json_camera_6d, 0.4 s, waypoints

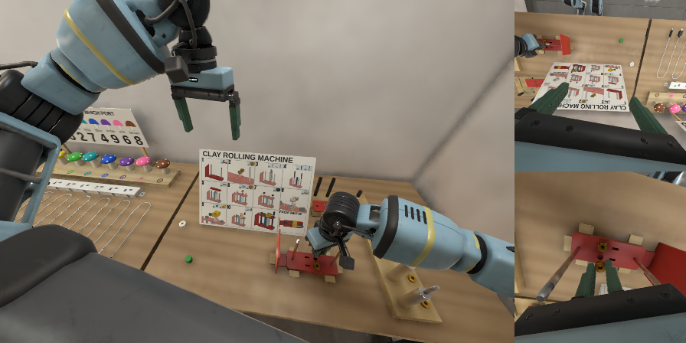R 195 250 536, 0 75 66, -95 20 -23, 18. L -104 -94 386, 0 76 65, -95 -20 24, 110. Base. Camera 615, 0 -76 -65
{"right": {"position": [0.195, 0.250, 0.536], "rotation": [0.301, 0.626, -0.720, -0.954, 0.196, -0.228], "gripper": 0.018}, "left": {"position": [-0.104, -0.094, 0.386], "rotation": [-0.311, 0.621, -0.720, -0.950, -0.202, 0.237], "gripper": 0.110}, "base": [0.000, 0.000, 0.000]}

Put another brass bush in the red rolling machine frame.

{"right": {"position": [0.195, 0.270, 0.553], "rotation": [0.297, 0.628, -0.719, -0.955, 0.194, -0.225], "gripper": 0.009}, "left": {"position": [-0.104, -0.094, 0.386], "rotation": [-0.311, 0.622, -0.719, -0.950, -0.203, 0.236], "gripper": 0.110}, "base": [-0.001, 0.000, 0.000]}
